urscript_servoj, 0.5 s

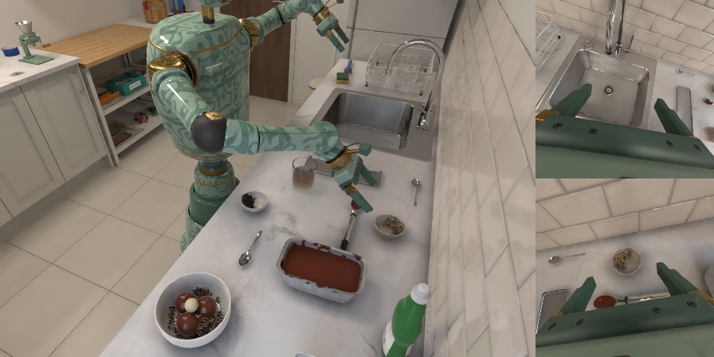R joints 91 41 -100 87 -147 56 47, 669 -231 122, 71 5 -70, 7 -100 0, 106. L joints 65 91 -31 136 -133 97 21, 417 381 330, 71 6 -70, 8 -100 0, 110. Torso joints 384. Base. Camera 687 -973 716, -31 72 -62, 91 40 0
servoj([1.5902, 0.7112, -1.7438, 1.5119, -2.5740, 0.9838, 0.8186]) # right
rq_move(8) # right
servoj([1.1352, 1.5822, -0.5420, 2.3719, -2.3246, 1.6904, 0.3683]) # left
rq_move(0) # left
set_torso([0.384])
set_base([0.000, 0.000, 0.0000])

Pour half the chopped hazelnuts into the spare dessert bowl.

servoj([1.7461, 0.8966, -1.7794, 1.9177, -2.6342, 1.2133, 0.8712]) # right
rq_move(1) # right
servoj([1.1366, 1.5786, -0.5399, 2.3705, -2.3277, 1.6973, 0.3647]) # left
set_base([0.000, 0.000, -0.0001])
